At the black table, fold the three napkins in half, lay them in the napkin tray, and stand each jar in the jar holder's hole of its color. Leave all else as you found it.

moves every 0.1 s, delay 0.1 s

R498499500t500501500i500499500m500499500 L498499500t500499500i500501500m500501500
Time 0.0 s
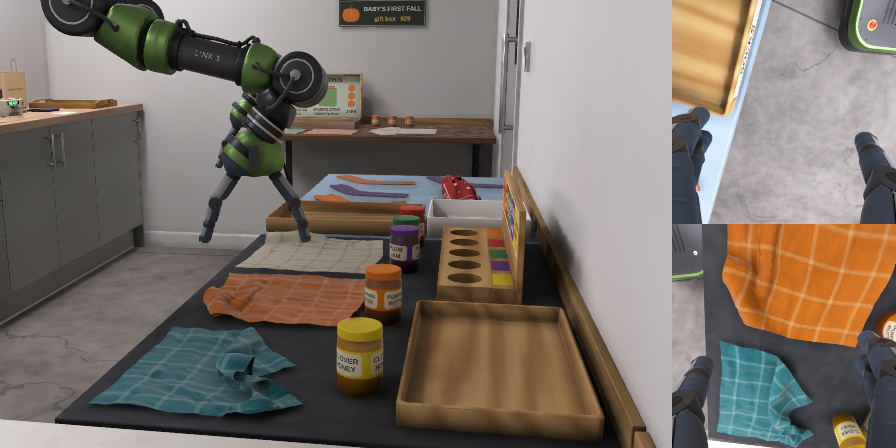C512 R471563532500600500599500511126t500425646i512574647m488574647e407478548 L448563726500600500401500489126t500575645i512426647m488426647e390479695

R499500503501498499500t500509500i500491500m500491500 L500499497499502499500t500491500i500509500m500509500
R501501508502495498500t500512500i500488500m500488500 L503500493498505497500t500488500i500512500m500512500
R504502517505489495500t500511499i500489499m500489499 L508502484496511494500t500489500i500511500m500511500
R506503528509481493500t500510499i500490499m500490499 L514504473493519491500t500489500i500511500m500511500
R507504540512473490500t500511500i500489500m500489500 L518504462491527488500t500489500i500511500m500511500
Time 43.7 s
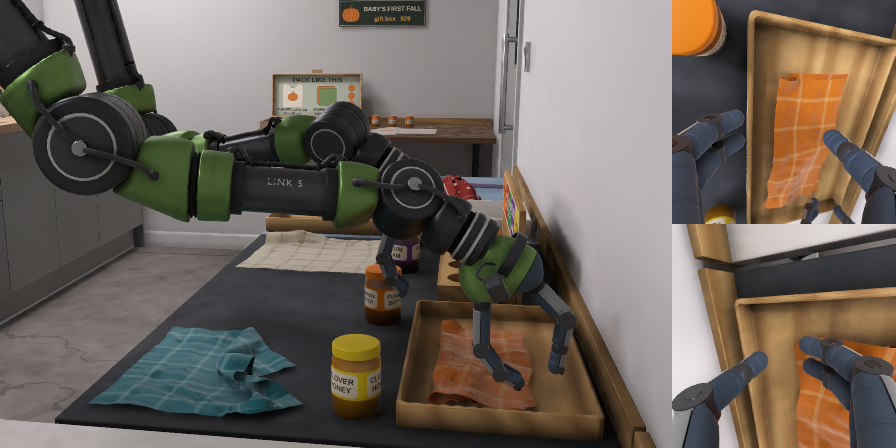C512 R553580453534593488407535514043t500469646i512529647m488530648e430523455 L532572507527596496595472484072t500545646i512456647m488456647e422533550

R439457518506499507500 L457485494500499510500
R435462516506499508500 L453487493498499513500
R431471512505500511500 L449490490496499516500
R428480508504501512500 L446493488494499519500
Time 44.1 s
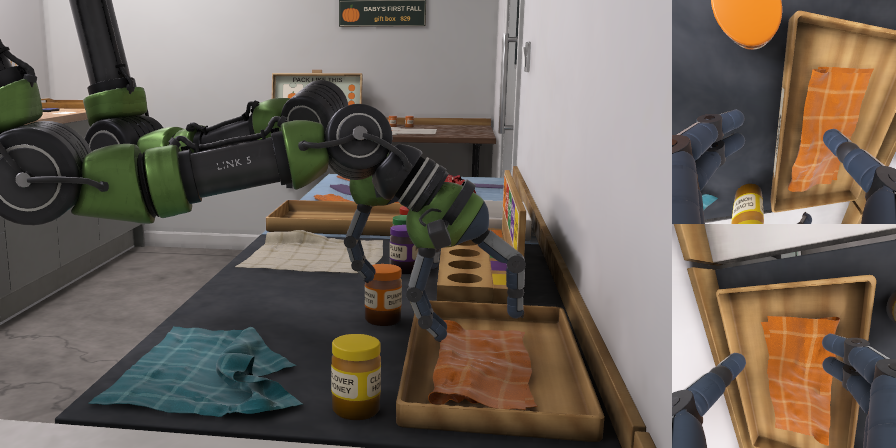C512 R535567458528596494405528515071t500455646i512543647m488544647e416530455 L519567506517598495597482485072t500545646i512456647m488456647e418534551

R426487504504502514500 L442497485492498522500
R424493501503502515500 L441499483490498524500
R424497500503502516500 L440501482490498525500
R424502499504502517500 L440503481490498523500
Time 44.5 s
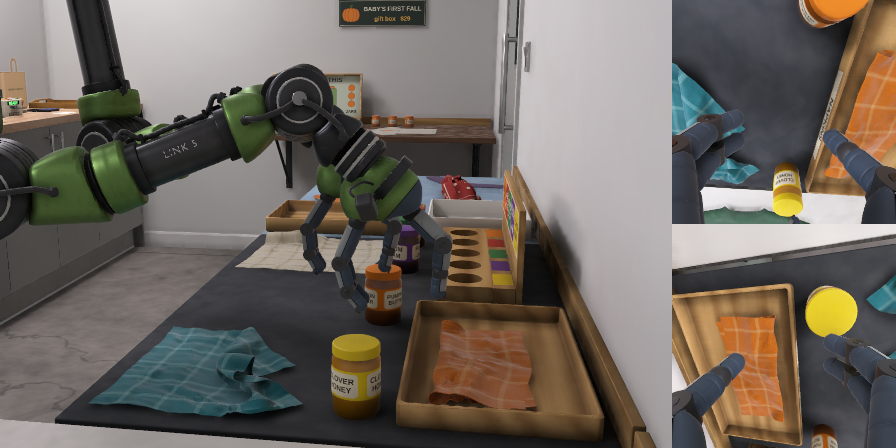C512 R513563460515599498403515517072t500455646i512544647m488544647e403534454 L501566501495599487599503488072t500545646i512456647m488456647e415535552

R426509499505503519500 L441507479492498520500
R430517498506503521500 L443511478494499515500
R437523498507503521500 L448516477497499510500
R445527498507503520500 L454518478498500506500
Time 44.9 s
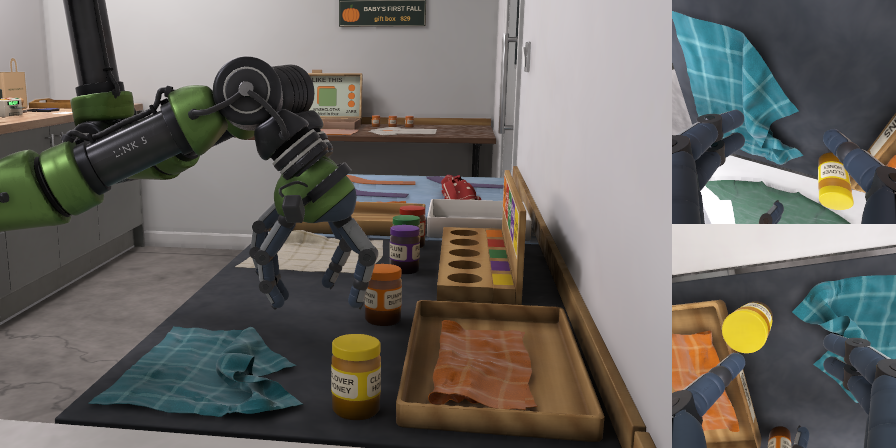C512 R490566460496600503402495519072t500455646i512544647m488544647e392535452 L483569495476595479597522488072t500545646i512456647m488456647e410535555

R458524499506503516500 L465516482
R470518500505502512500 L475512486
R482511500 L485507492
hold
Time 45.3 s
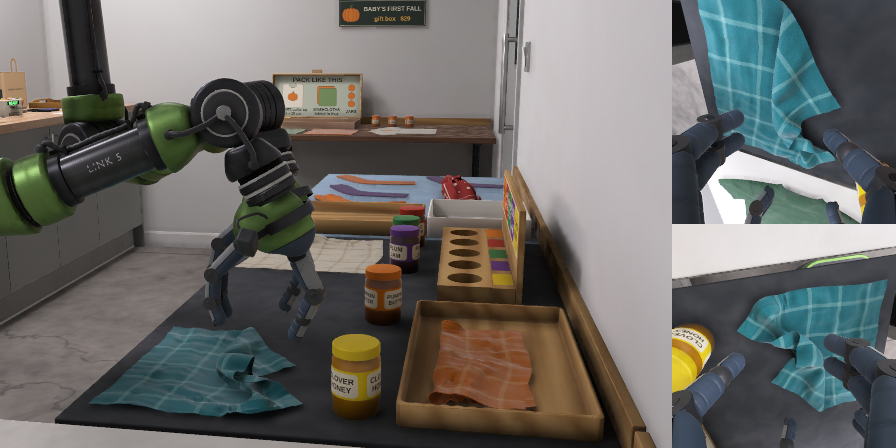C512 R477573460480597510405478521072t500455646i512544647m488544647e388536452 L473573489473594478596525488072t500545646i512456647m488456647e406536557

R496502500500500502500
hold
hold
R499499501
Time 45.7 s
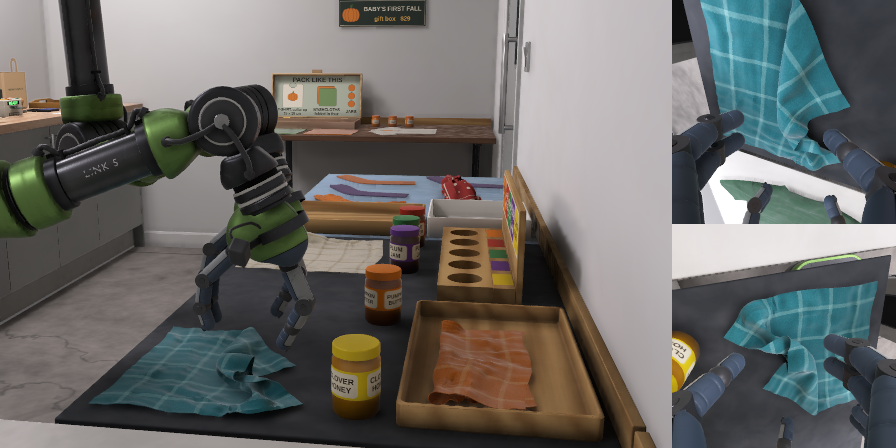C512 R476574460477597510405476521072t500455646i512544647m488544647e388536452 L472574488472594478596526488072t500545646i512456647m488456647e405536557

R499500501
R499504501 L499504501
R499509501 L499509501
R499519502 L499519501
R499528502 L499528500
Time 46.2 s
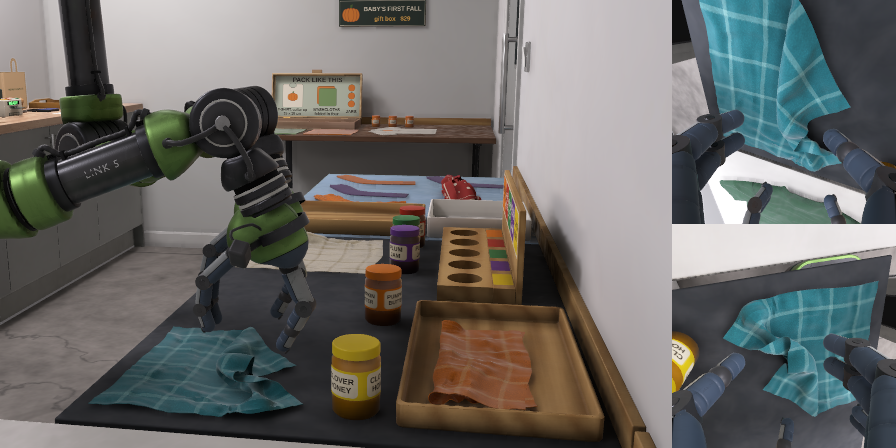C512 R476575460477597510405476521072t500455646i512544647m488544647e387536451 L472575488473594478596525488072t500545646i512456647m488456647e405536557

R499534503 L498534501
R499535502 L498535501
R499531502 L498531501
R499525501 L499525500
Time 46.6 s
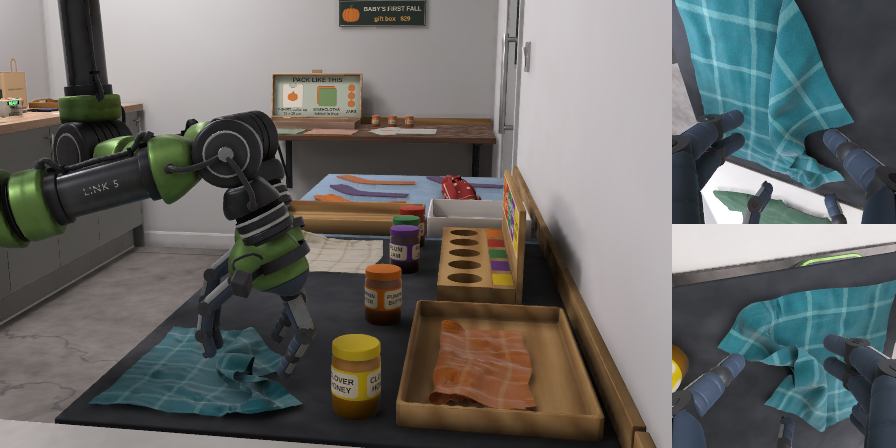C512 R476585461477597510405475521072t500455646i512544647m488544647e386536451 L471585489472594478596526488072t500545646i512456647m488456647e404536558

R499517501 L499518500
R499511501 L499511500
hold
hold
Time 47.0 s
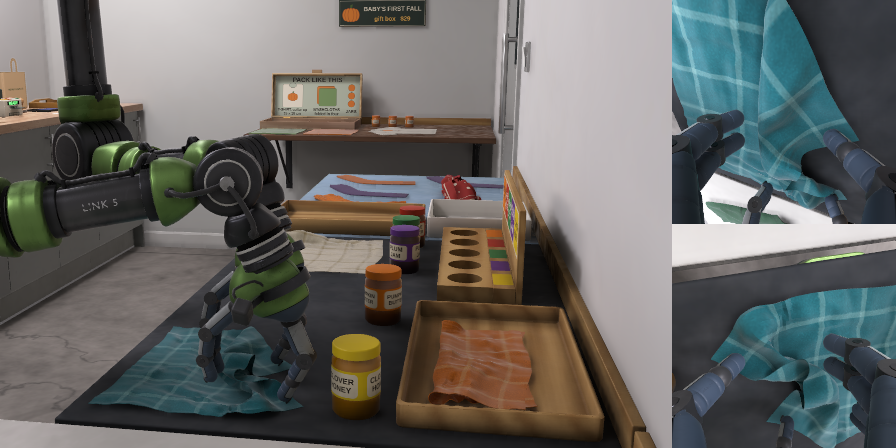C512 R476591461477597510405475521072t500455646i512544647m488544647e386536451 L471591489472594478596526488072t500545646i512456647m488456647e404536558

R499501500500501500500
hold
hold
hold
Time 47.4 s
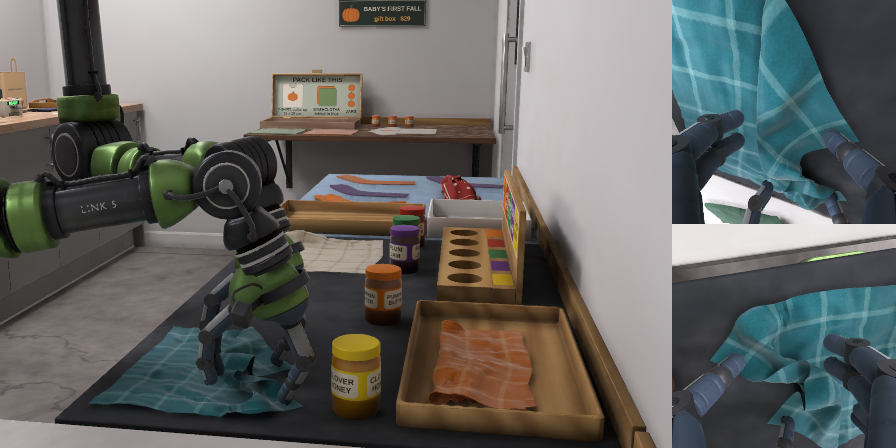C512 R476591461478597510405476522071t500455645i512544647m488544647e386536451 L471591489473594478596525488071t500545646i512456647m488456647e403536559

L500501501
R500500497t500499500 L505501507
R500500495 L511501513
R501501493 L516501519
R502501492t500498500 L518502522
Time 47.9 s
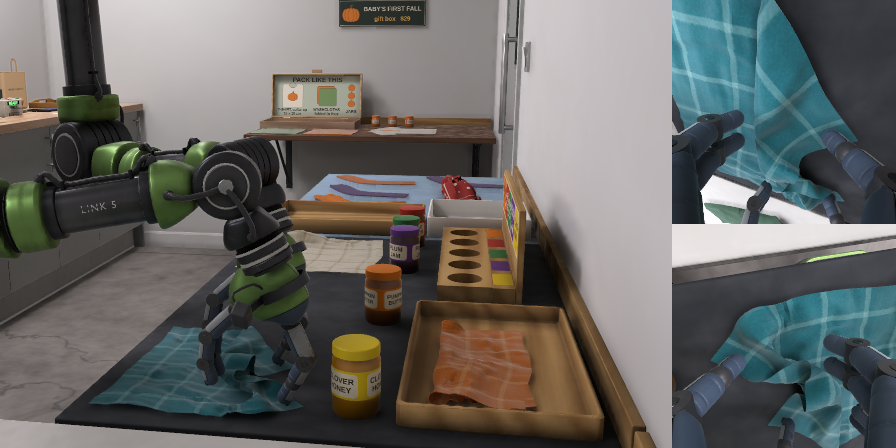C512 R476591460478597510405476522071t500456645i512544647m488544647e386536451 L473591490473594478596525488070t500543646i512456647m488456647e404536558

R503501491 L519503523t500503500
R503501491 L519503523501500500500t500504500
R503501490 L519503523
R502501491 L519503523t500506500
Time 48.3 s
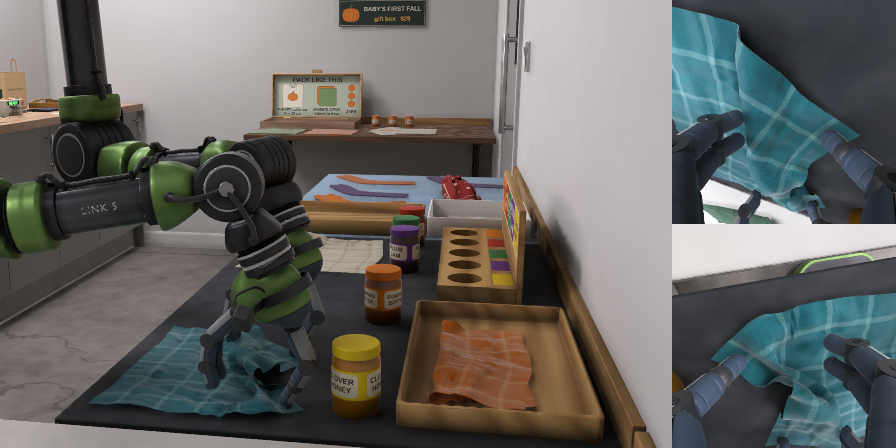C512 R477591458478597511405476521070t500456645i512544647m488544647e387536451 L479591496473594478596525488069t500542645i512456647m488456647e405536558

R502502491t500496501 L520503524
R502502491 L520504524t500507500
R503502490 L520504524t500508500
R503502490t500495500 L519504523
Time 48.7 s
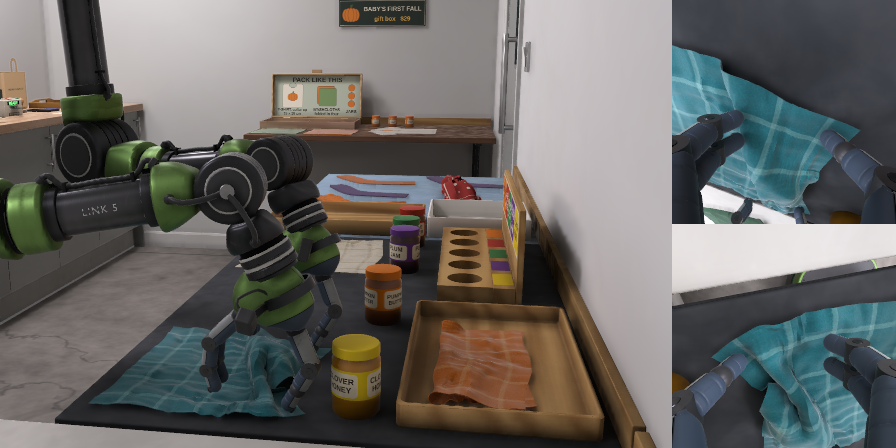C512 R478591456478597511405476521070t500457646i512544647m488544647e387536451 L485591503473594478596524487068t500542645i512456647m488456647e407536557

L514504518t500509500
R501502495t500494500 Lt500510500
hold
Lt500511500
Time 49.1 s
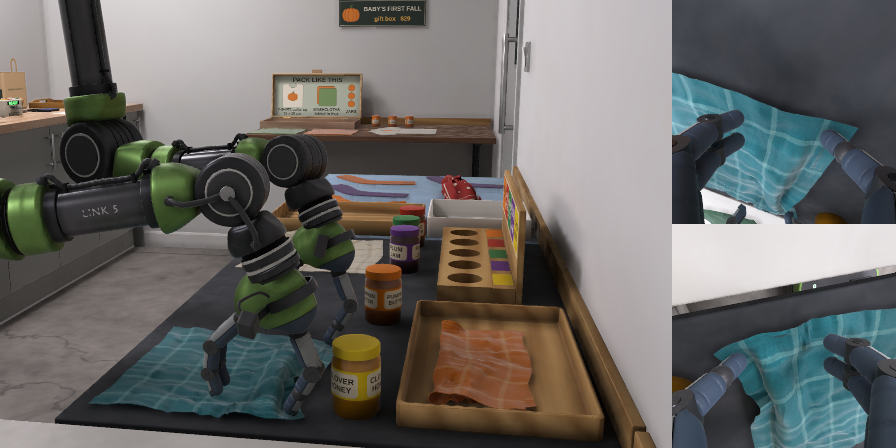C512 R478591454478597511405476521070t500457646i512544647m488544647e388536451 L489591507474594478596524487069t500542645i512456647m488456647e408536557

Rt500493500
Lt500511500
R500502499500500501500 Lt500512500
R500500499 L500502502
R500495499t500493500 L500497502
R499488499 L499490502t500512500
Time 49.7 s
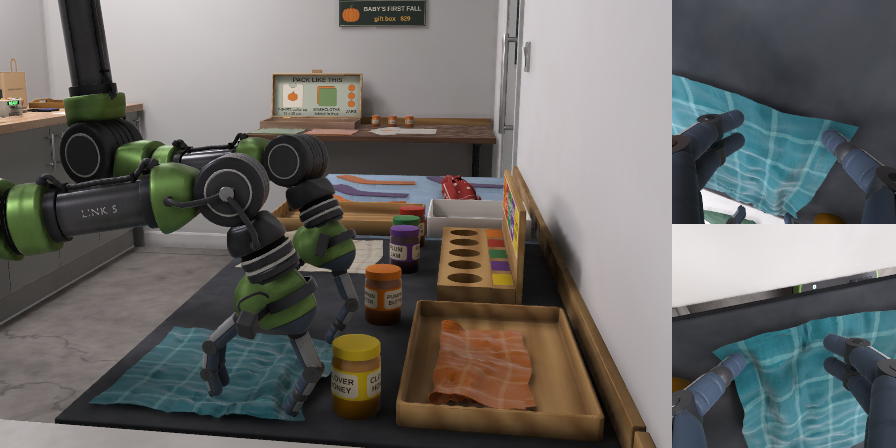C512 R478591454478597511405476521073t500454646i512544647m488544647e388536451 L489591508474594478596524487072t500545645i512456647m488456647e408536557

R497478500499500499500t500495499 L497480502502500500500t500511500
R491469501499500497500t500502500 L491470503503501497500t500503500
R483464502497499494500t500505500 L482464505506502493500t500493500
R474464503496498492500 L474463507508503489500t500491500
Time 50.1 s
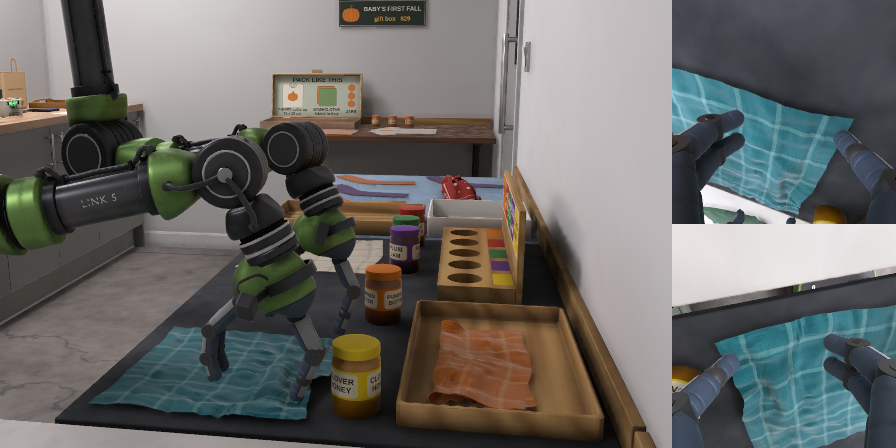C512 R477583454480597510405478521075t500452646i512544647m488544647e385536451 L488584509476595481597522488079t500553645i512456647m488456647e406536558

R468467504495498489500t500503500 L467466508511504486500
R465472504495497488500 L465470509512504485500t500496500
R466476504495498488500 L465475509512504486500
R470480504495498489500 L469479509510504488500
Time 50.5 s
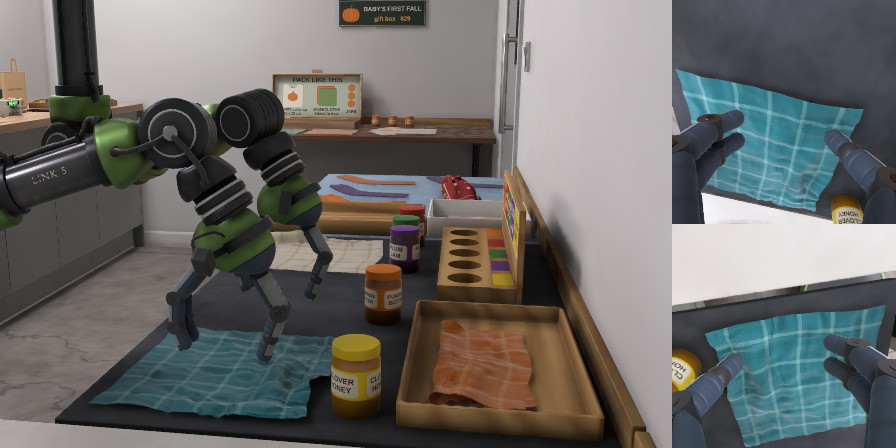C512 R467574455492600504402491520072t500454646i512544647m488544647e371535450 L478575512490599493599509485072t500546645i512456647m488456647e396536564

R477485503496498492500 L476485507508504491500
R484490502 L484489505506503493500
R491494501499499497500 L491494503
hold
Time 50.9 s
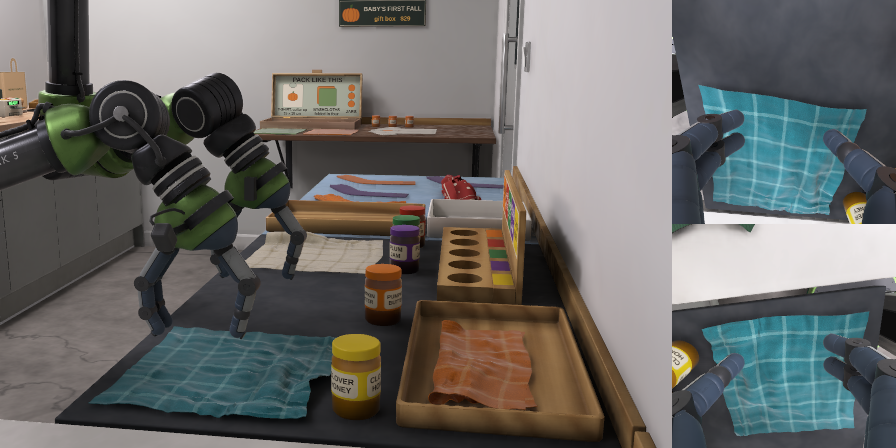C512 R462570455499600500402499518072t500454646i512544647m488544647e362533449 L472571514499600501598501482072t500545645i512456647m488456647e391535569

hold
R499500500
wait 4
R499501501 L499501500
hold
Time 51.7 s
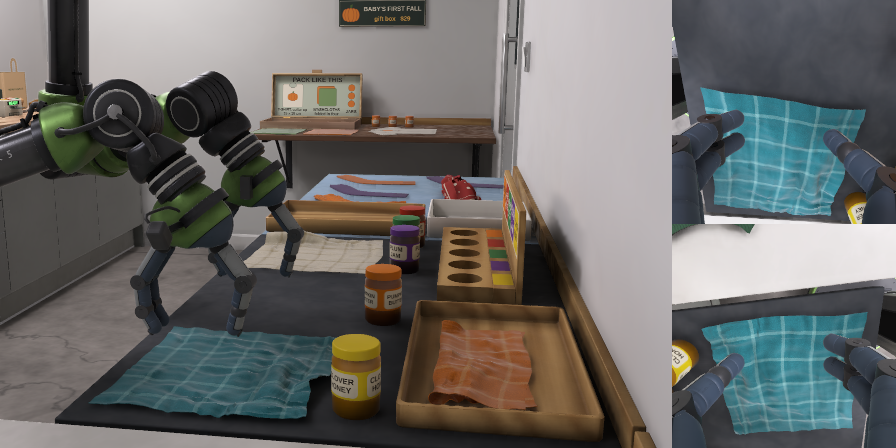C512 R461570455499600500402499518072t500454646i512544647m488544647e361533449 L472570514499600501598501482072t500545645i512456647m488456647e390535569

hold
L499500500
R499500500
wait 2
R500504501 L499504498
R500510503 L499509496
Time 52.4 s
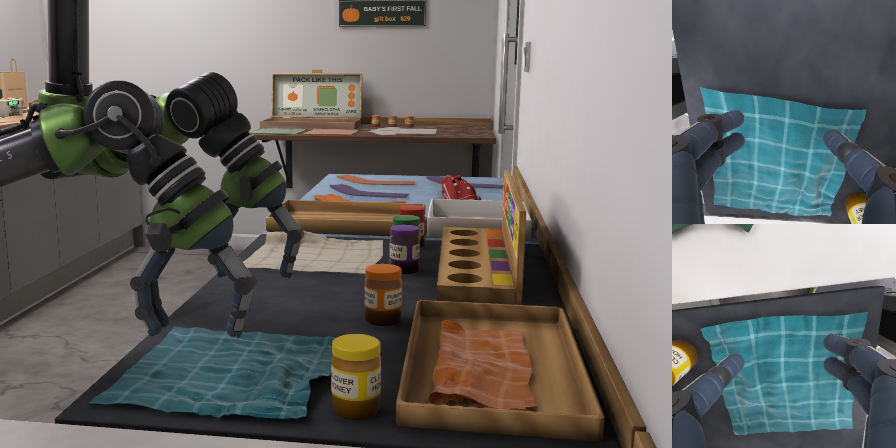C512 R461571455499600500402499518072t500454646i512544647m488544647e361533448 L472571514499600501598501482072t500545645i512456647m488456647e390535569

R501520506 L499520492
R501530508500501500500 L498530488499500500500
R501539509 L498539485499501500500
R501544510 L498544485
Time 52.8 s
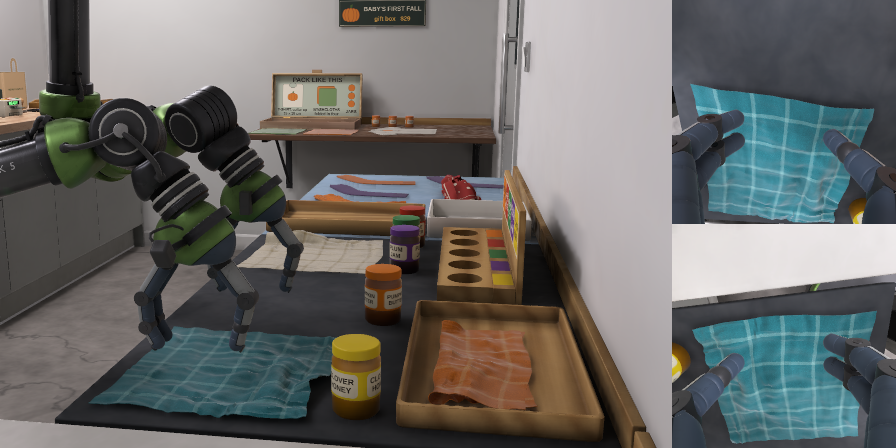C512 R462578457499600500402499519072t500454646i512544647m488544647e361533448 L472578510499600501598501482072t500545645i512456647m488456647e391535569

R501542508 L498542488
R501538506 L498538491
R500530504 L498530495
R499522502 L498522498
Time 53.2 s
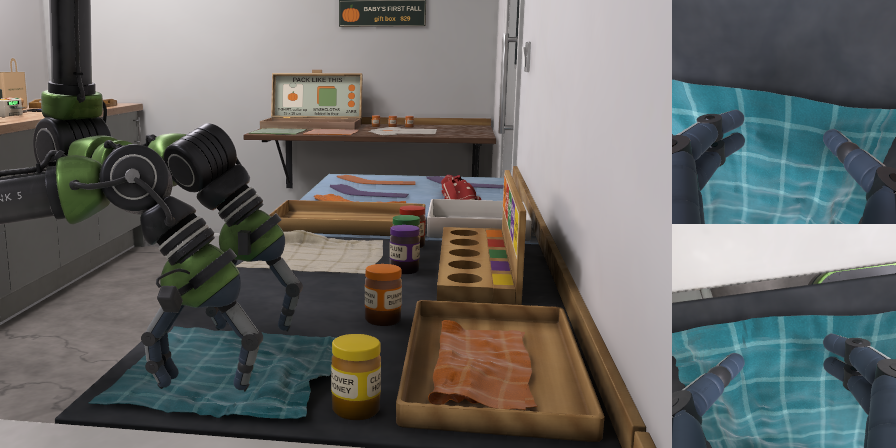C512 R462590459499600500402499519072t500454646i512544647m488544647e361533447 L472591507499600500598501482072t500545645i512456647m488456647e392535569

R499514501 L499514499
R499508501 L499508500
L499504500
hold
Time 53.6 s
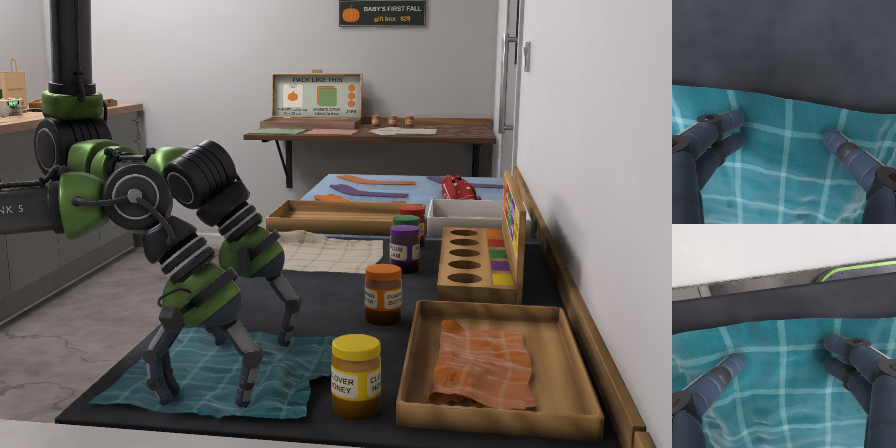C512 R462594460499600500402499519072t500455645i512544647m488544647e361533447 L472594507499600500598501482072t500545645i512456646m488456647e392535569

hold
Rt500504500i500496500m500496500 Lt500496500i500504500m500504500
Rt500505500i500495500m500495500 Lt500495500i500505500m500505500
hold
R499502500t500505500i500495500m500495500 Lt500495500i500505500
Rt500505500i500495500m500495500 Lt500495500i500505500m500505500
Rt500505500i500495500m500495500 Lt500495500i500505500
Rt500500501i500499500m500495500 L500501500t500500501i500505500m500501500
Rm500495500 Li500505500
Rt500501500m500499500 L500502500i500505500m500499500
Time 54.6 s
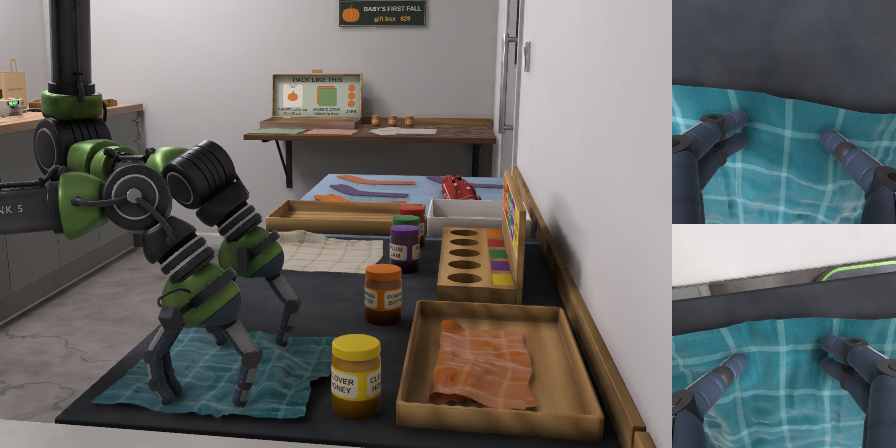C512 R462594460499600500402499519066t500457646i512541647m488540647e361533447 L471594507499600500598501482066t500543646i512460646m488458647e392535569

R499502500t500504499i500497500m500498500 Li500505500
Rt500508499i500494500m500496500 Li500505500
Rt500510499i500492500m500494500 Lt500501500
R500501500t500509499i500491499m500493499 Li500505500
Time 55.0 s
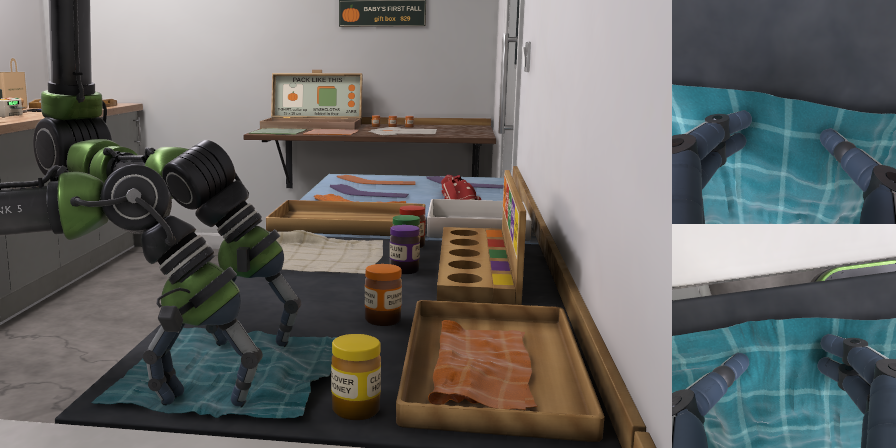C512 R462594460499600500402499519060t500462645i512540647m488538646e361533447 L472594507500600500598500482065t500542646i512463646m488458647e392535569

Rt500508499i500490499m500492499
Rt500507499i500491499m500492499 Li500505500
R501501500t500506500i500491500m500493500
R500502500t500506500i500492500m500493500 Lt500498500i500502500m500502500
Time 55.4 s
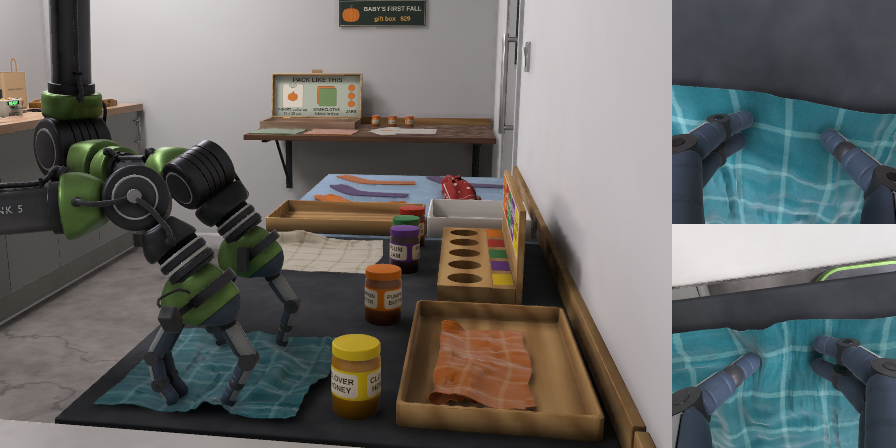C512 R462594460499600500402499519043t500471644i512533646m488530646e361533447 L471594507499600500598501482065t500543646i512464647m488458647e392535569

Rt500505500i500492500m500494500 Lt500494500i500505500m500505500
Rt500505499i500491499m500493499 L500501501t500490499i500507499m500507500
Rt500504499i500491499m500493499 Li500508499m500507500
Rt500504499i500491499m500494499 L499502501t500491499i500509499m500507500
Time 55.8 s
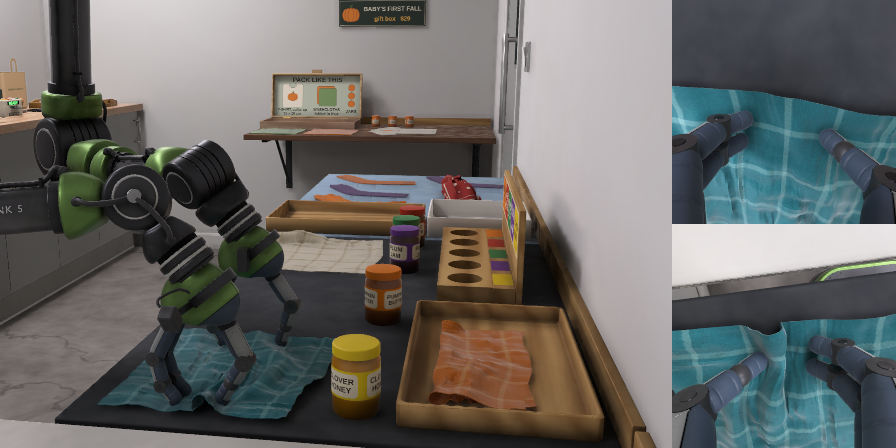C512 R462594460499600500402499519033t500477644i512530646m488525646e361533447 L472594507499600500598501482056t500538645i512467646m488462647e392535569

R501501499i500490499m500495500 Lt500492499i500507499m500508499
Rt500502500 L500502500t500493499i500507499m500509499
Rt500502500i500491499m500496500 Lt500493499i500506500m500510499
Rt500503500i500492499 L500502500t500494499i500505500m500508499
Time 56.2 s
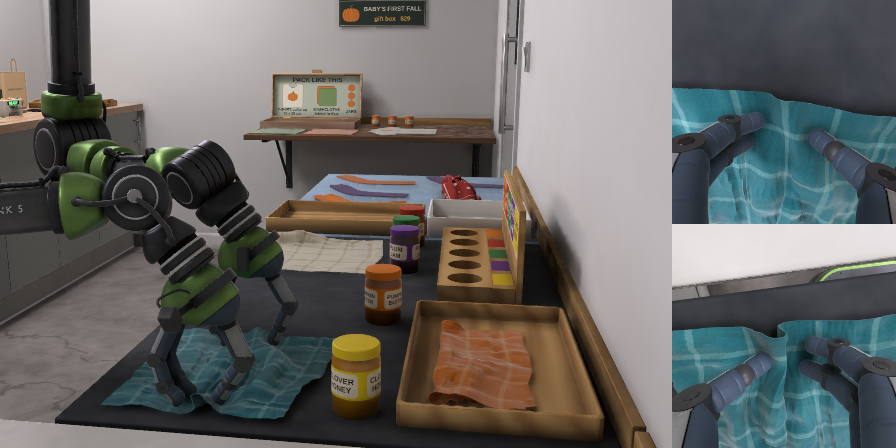C512 R462594460499600500402499519025t500481643i512526646m488520645e361533447 L471594507499600500598501481041t500530644i512476645m488468646e392535569

Ri500492499m500497499 Lt500494500i500504500m500507500
R500501500t500503500i500493499m500497499 Lt500495500i500504500m500508500
Ri500493499 Lt500495500i500504500m500508500
Rt500502500m500497500 Lt500495499i500504500m500509499
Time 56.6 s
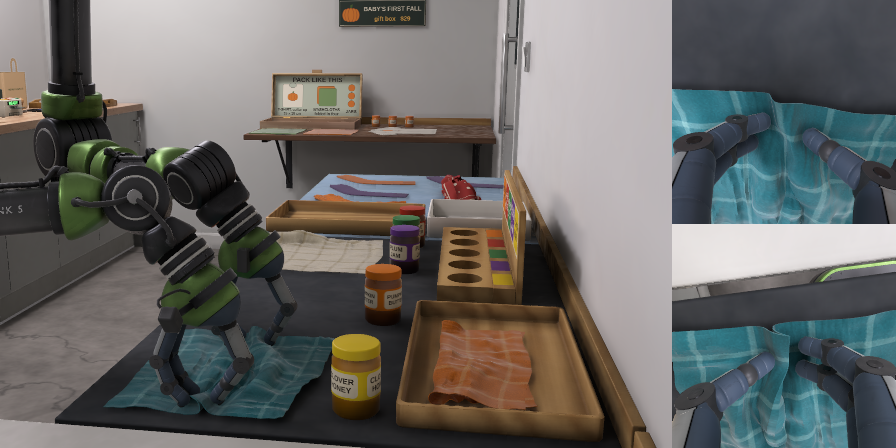C512 R462594460499600500402499519018t500484643i512520645m488517645e361533447 L471594507499600500598501481032t500524644i512481645m488470646e392535569

Rt500503500i500495500 L500502501500500500500t500496499i500504499m500509499
Ri500495500m500497500 Lt500496500m500510499
Rt500503500i500495500 Lt500497500i500503500m500510499
Ri500494499m500497500 Lm500510499
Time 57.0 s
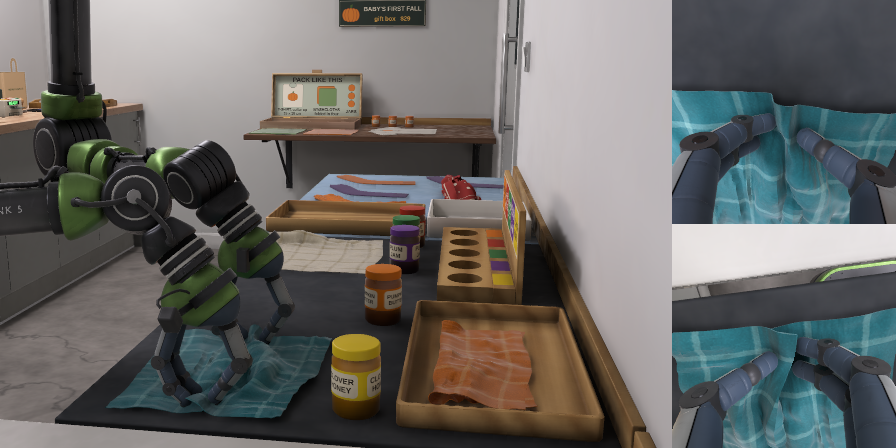C512 R462594460499600500402499519012t500486643i512518646m488514645e361533447 L471594507498600500598502481024t500519643i512485645m488472646e392535569

Rt500503500i500494499 Lt500497499i500503500m500510499
Ri500494499m500497500
R501502500t500503499i500494499 L501501500i500503500m500509499
Rt500503499i500495499m500496499 Lt500498500
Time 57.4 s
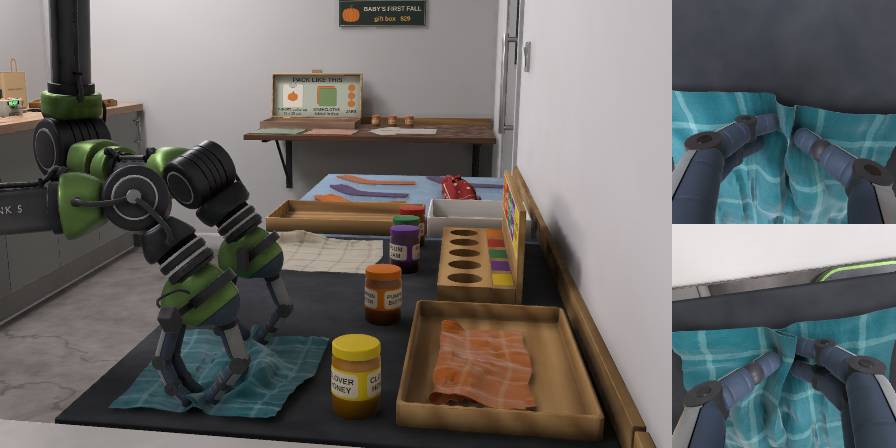C512 R462594460499600500402499519009t500488643i512515645m488513645e361533447 L471594507498600500598502481018t500517643i512488645m488476646e392535569

Ri500495499 Lm500508499
Rt500503499 Lt500498500i500502500m500507499
Lt500497500i500502500m500507499
Li500502499
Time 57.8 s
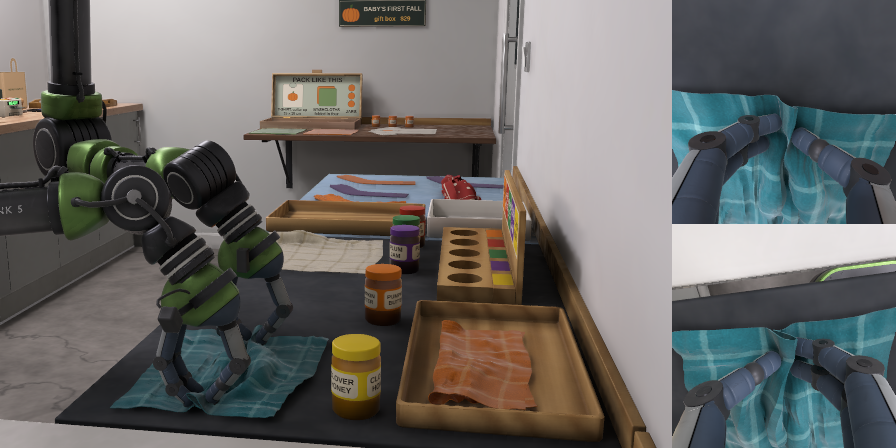C512 R462594460499600500402499519008t500489643i512514645m488512645e361533447 L471594507498600500598502481012t500515643i512490645m488481646e392535569

Li500503499m500505499
Lt500497499m500504499
Li500502500
Li500502500m500503499
Rt500507498i500492498m500493498 Lt500494498i500505499m500507498
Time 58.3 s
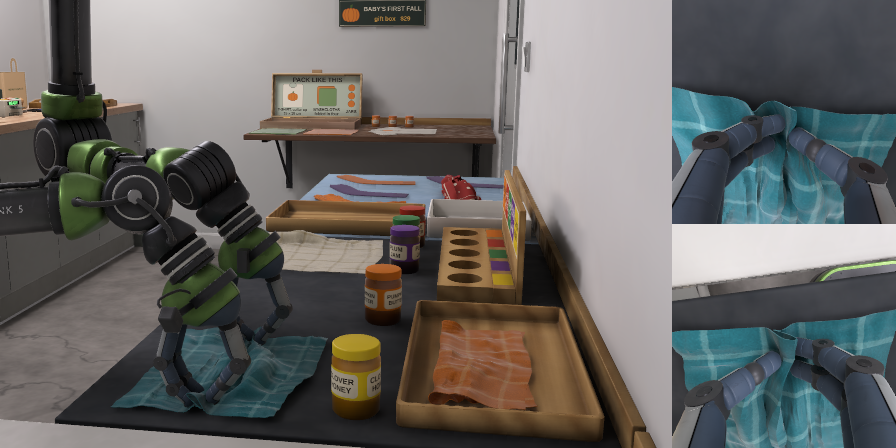C512 R462594460499600500402499519007t500489643i512514645m488512645e361533447 L471594507499600500598501481006t500512642i512493644m488485645e392535569

R500501500t500513494i500487495m500488495 L501502500t500488495i500509496m500511496
Li500509496
Rt500512494i500490496m500487495 Lt500490496i500509496m500509497
Ri500494498m500486495
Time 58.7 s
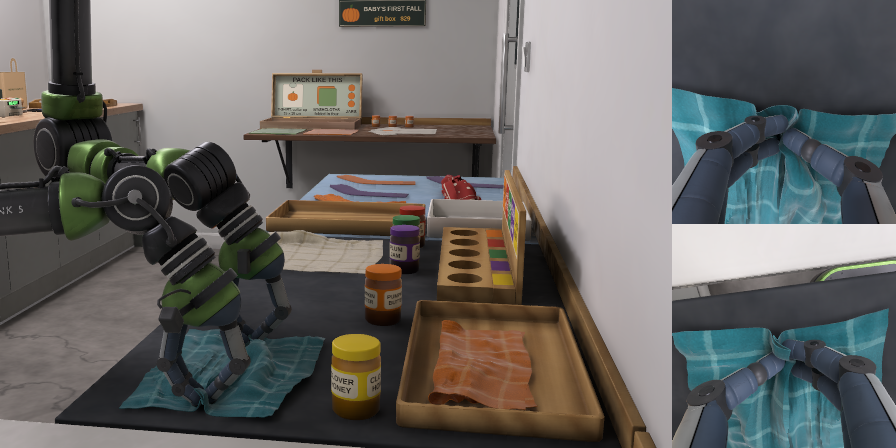C512 R462594460499600500402499519000t500492642i512506643m488513645e361533447 L471594507499600500598501481000t500508641i512495644m488490643e392535569

hold
Lm500508497
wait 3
Lt500491496
R500501500t500510496 L499500501
R500499500 L499499501
R500493500 L499493501
R499484500i500493497m500485494 L500483500i500510496
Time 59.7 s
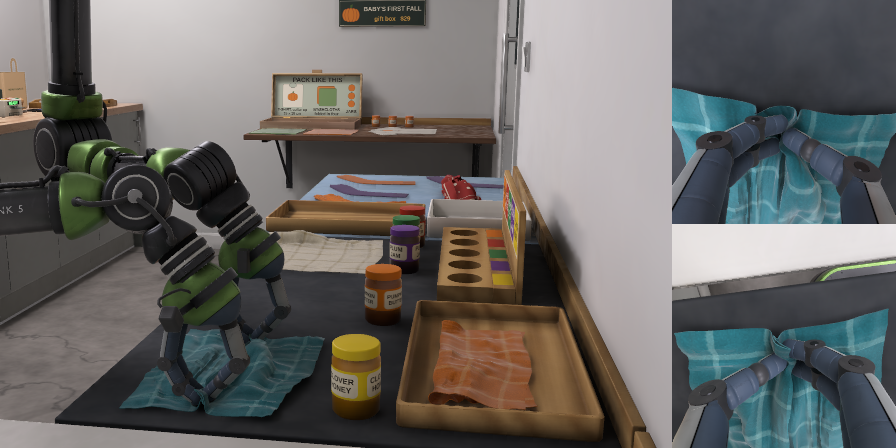C512 R463593460499600500402499519000t500494641i512506643m488513646e361533447 L471594507499600500598501481000t500507641i512495644m488491644e392535569

R499470500499500500500 L500470500
R499456500 L500455501t500491496m500507498
R501444500 L501444501500500499500i500510496
R505436500500500499500t500510496 L505436502
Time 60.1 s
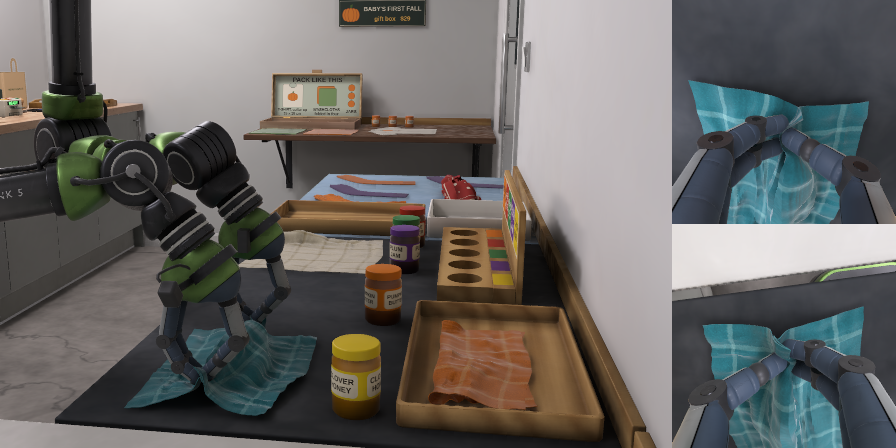C512 R463583460499600500402499519000t500494641i512506643m488513647e361533447 L472583507499600500598501481000t500507641i512495644m488493643e392535569

R514434500499500498500 L513434501500501498500t500490496i500511496
R524437500499500497500 L524436501499500497500
R536441500499500497500i500492497m500484493 L535440501499500497500i500511495m500507497
R546446500499500497500 L546445501499500496500t500489495i500512495
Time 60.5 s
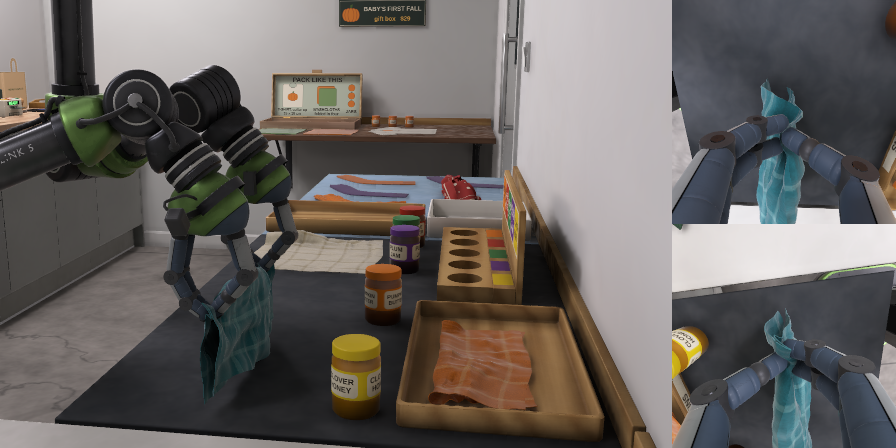C512 R468563460502600499402502519000t500494641i512507644m488513647e370535449 L478563507502600499598498481000t500507642i512495645m488493644e397536564

R554450500499500496500 L553450502500500496500
R559455501499500495500 L558455502500500495500
R562463501499499495500 L562463502500499495500m500508497
R565471501499499494500 L565471501499499494500i500512494
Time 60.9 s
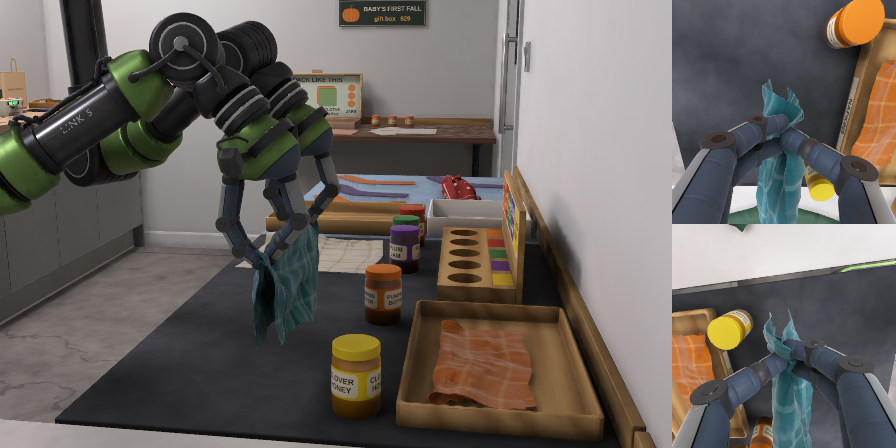C512 R486549460506600498402506519000t500494642i512507644m488513647e390536452 L495549507506600499598494481000t500507642i512496645m488494644e411535554

R569480500499499494500 L568480501499499494500
R572489500499500494500 L571488502499500493500
R574494500499500494500 L573494502499500493500
R575498500499500494500 L574498502499500494500
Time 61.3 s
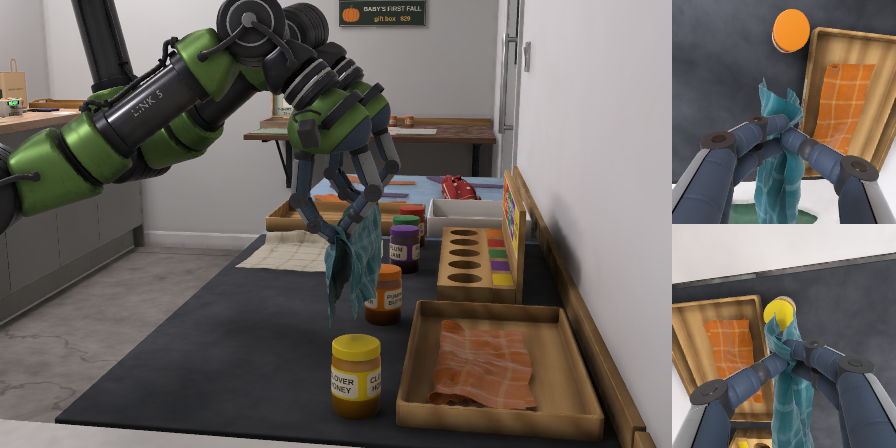C512 R508545459511599497402512518000t500494642i512507644m488513647e409532454 L516545507512599498598488482000t500507642i512496645m488494644e425532548

R576499500499499493500 L575499501499499494500
R576499500499499493500 L575499501499499493500
R576500500499499493500 L575499501499499493500
R575500501499499493500 L575499501499499493500
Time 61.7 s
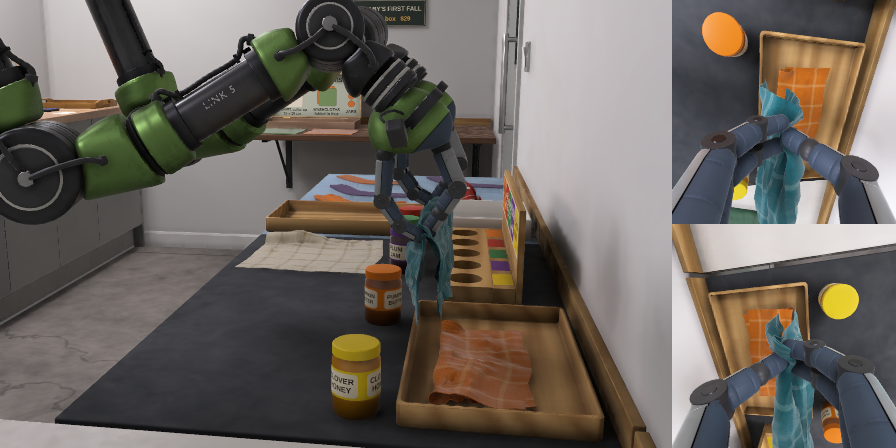C512 R531545459517598496403517517000t500494642i512507644m488513647e425526456 L539545507517598497597482483000t500507642i512496645m488494644e439526544

R572500501499500494500 L571499501499499493500
R566500501499500494500 L566500501499500494500
R555499500499500495500t500510495 L554500501499500495500
R541499500499499495500 L541499501499500496500
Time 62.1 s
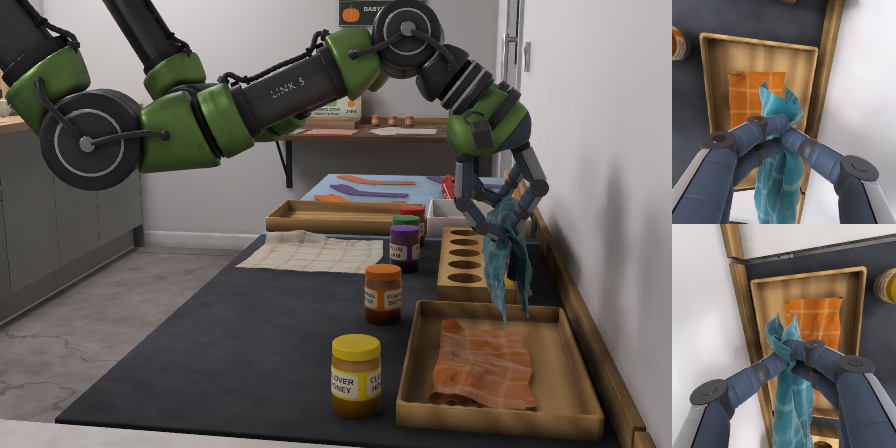C512 R553545459522597495404522517000t500494642i512507644m488513647e440517457 L561545507523597496596477483000t500507642i512496645m488494644e453519541

R526499500 L526499501
hold
hold
R500500499 L500499500500500499500
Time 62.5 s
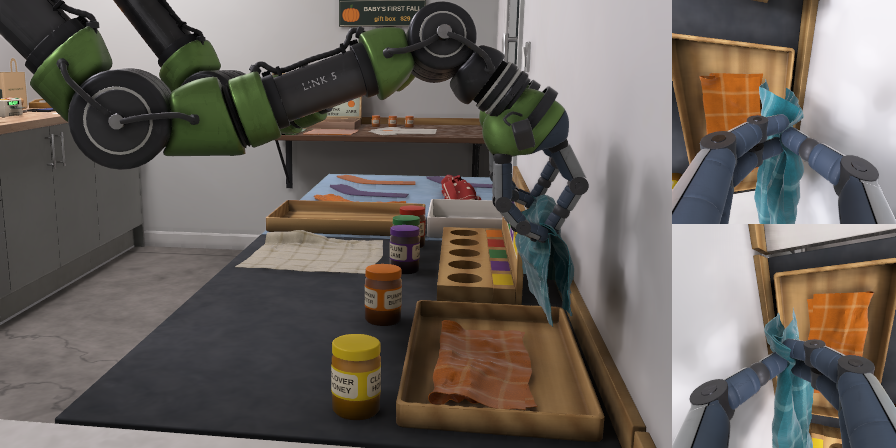C512 R559545459525597495405525516000t500494641i512507644m488513647e444513457 L567545507525597496595475484000t500507642i512496645m488494644e457515541

hold
hold
hold
hold
